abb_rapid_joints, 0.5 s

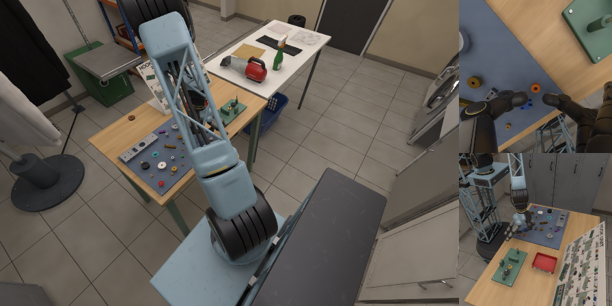R joints 22 43 -19 112 27 29 75, 545 -364 41, 0 0 -100, -71 -71 0, 24, tips 0 -25 158, 30 125 157, 0 22 160, -30 120 162. Torso joints 580. Base. Camera -16 145 864, 36 -47 -81, -80 -60 0
MoveAbsJ [22.2,42.7,-18.7,112.2,26.7,29.4,75.2], vmax, fine, tool0;
g_MoveTo 24.2;
Set_thumb [0.0,-25.1,157.9];
Set_index [30.3,124.6,156.8];
Set_middle [0.0,22.4,160.1];
Set_ring [-30.3,119.6,161.5];
Set_torso [579.6];
Set_base [0.0,0.0,0.0];

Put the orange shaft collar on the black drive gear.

MoveAbsJ [23.3,45.1,-17.3,111.8,27.9,27.3,74.2], vmax, fine, tool0;
g_MoveTo 24.3;
Set_thumb [0.0,-24.4,157.3];
Set_index [30.3,124.1,157.4];
Set_middle [0.0,22.2,159.7];
Set_ring [-30.3,121.3,159.6];
Set_base [-0.1,0.0,0.0];
